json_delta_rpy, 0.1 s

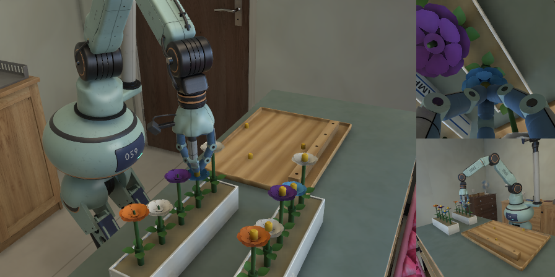R 462 -254 181, 1 0 -100, -41 91 -1, 0, tips 0 -6 146, 6 5 147, -7 5 147. Base. Camera 918 -985 699, -44 77 -46, 87 48 -3

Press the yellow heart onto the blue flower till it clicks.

{"arm": {"position": {"x": -0.4, "y": 0.3, "z": 14.1}}}
